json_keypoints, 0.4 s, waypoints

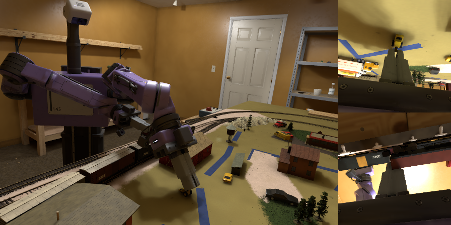R 432 333 1046, 68 71 -18, -72 69 0, 2. L 766 415 1033, 51 36 -78, -58 82 0, 4. Camera 1178 289 1293, -96 16 -24, 14 99 7
{"right": {"points": [350.3, 247.7, 1067.5, 439.7, 325.5, 1045.8, 424.2, 340.3, 1045.8]}, "left": {"points": [704.3, 371.6, 1127.0, 758.9, 424.7, 1033.5, 772.6, 405.4, 1033.5]}}

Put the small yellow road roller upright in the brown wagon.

{"right": {"points": [350.3, 247.6, 1067.6, 440.4, 324.7, 1046.0, 423.4, 341.0, 1045.9]}, "left": {"points": [692.5, 371.3, 1157.4, 748.6, 422.8, 1063.9, 762.3, 402.1, 1063.9]}}
